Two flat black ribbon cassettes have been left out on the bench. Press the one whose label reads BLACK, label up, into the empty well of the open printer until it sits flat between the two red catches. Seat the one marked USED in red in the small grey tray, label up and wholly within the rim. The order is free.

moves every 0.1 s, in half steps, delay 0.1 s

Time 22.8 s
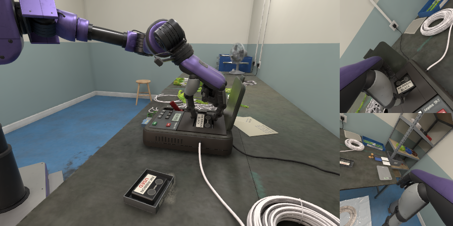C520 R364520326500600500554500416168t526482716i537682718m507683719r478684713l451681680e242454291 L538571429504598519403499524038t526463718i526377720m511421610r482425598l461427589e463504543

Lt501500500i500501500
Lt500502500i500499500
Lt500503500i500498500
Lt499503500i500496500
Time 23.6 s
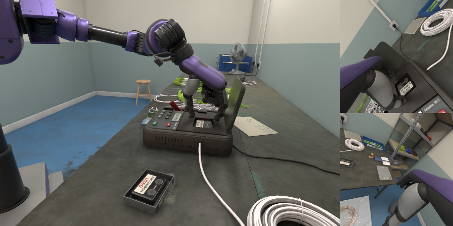C520 R364520326500600500554500416168t526482716i537682718m507683719r478684713l451681680e242454291 L538571429503598519403499524050t526471718i526366720m511424621r483428604l462431594e463504543

Lm500500508r501501509l500501509
Lr501501508
Lr500500504l501500503
L496494503m500500501l501500502
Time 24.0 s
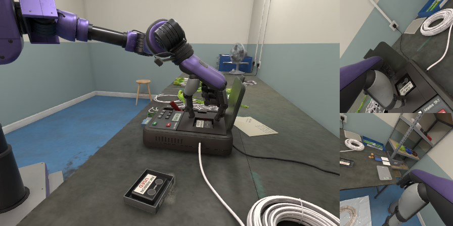C520 R364520326500600500554500416168t526482716i537682718m507683719r478684713l451681680e242454291 L538571429503598519403499524049t526470718i527366720m511424629r483429615l462432603e463504543

L492486503498498502500r499500501
L486480504497498505500
L481474505495498507500
L474474504492498511500
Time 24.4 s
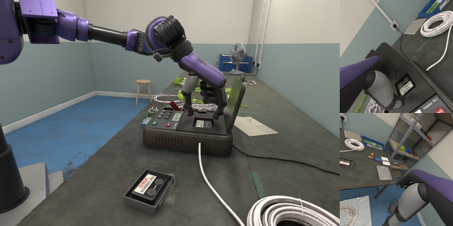C520 R364520326500600500554500416168t526481716i537682718m507683719r478684713l451681680e242454291 L536567429501599517403497523049t526470718i527366720m511424629r483429616l462432604e463502544

L466478503488496518500
L466484503487496520500
L470490504487496520500
L477492505490498516500
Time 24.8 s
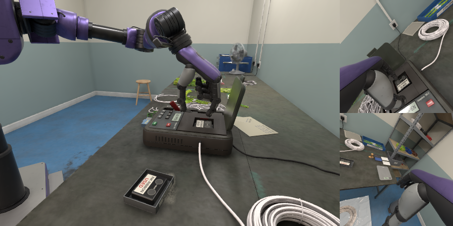C520 R364520326500600500554500416168t526481716i537682718m507683719r478684713l451681680e242454291 L528564428488599508403486521049t526470718i527366720m511424629r482429616l462432604e463498549

L483494507494498511500
L489496506495498509500
L495498505
hold
